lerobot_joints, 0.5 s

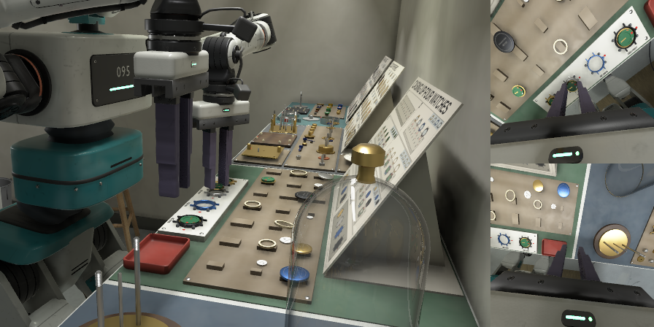R joints 126 60 -105 102 -69 102 -142, 419 -317 143, 0 0 -100, 8 -100 0, 29. L joints 110 19 -99 113 107 -81 61, 346 28 35, 0 0 -100, -50 -87 0, 25. Torso joints 267. Base. Camera 675 -837 332, -29 92 -27, 95 31 4
{"right_j1.pos": 126.4, "right_j2.pos": 60.0, "right_j3.pos": -105.4, "right_j4.pos": 102.5, "right_j5.pos": -68.8, "right_j6.pos": 102.2, "right_j7.pos": -142.4, "right_grip.pos": 23, "left_j1.pos": 110.3, "left_j2.pos": 19.1, "left_j3.pos": -98.8, "left_j4.pos": 112.7, "left_j5.pos": 107.3, "left_j6.pos": -81.3, "left_j7.pos": 60.7, "left_grip.pos": 19, "t1.pos": 267.5, "forward.pos": 0.0, "left.pos": 0.0, "turn_left.pos": 0.0}

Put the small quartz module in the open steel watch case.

{"right_j1.pos": 126.4, "right_j2.pos": 60.0, "right_j3.pos": -105.4, "right_j4.pos": 102.5, "right_j5.pos": -68.8, "right_j6.pos": 102.2, "right_j7.pos": -142.4, "right_grip.pos": 23, "left_j1.pos": 109.2, "left_j2.pos": 19.0, "left_j3.pos": -99.8, "left_j4.pos": 113.1, "left_j5.pos": 105.8, "left_j6.pos": -80.3, "left_j7.pos": 61.3, "left_grip.pos": 11, "t1.pos": 267.5, "forward.pos": 0.1, "left.pos": -0.1, "turn_left.pos": 0.0}
